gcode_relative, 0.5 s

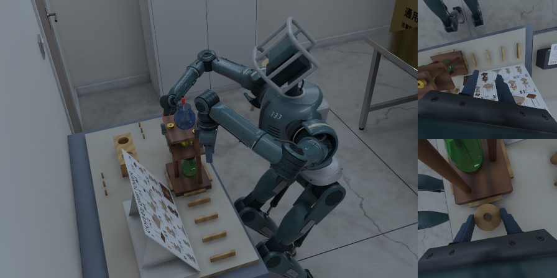R 454 -207 66, 1 50 -87, 100 -2 0, 56. L 421 190 332, 0 0 -100, 41 91 0, 38. Base. Camera 717 1250 1252, -21 -76 -61, -95 30 -5

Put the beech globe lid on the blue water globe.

T1 G91 G1 X-6.0 Y-0.2 Z57.6 A0.0 B0.0 C-2.7 S54.0
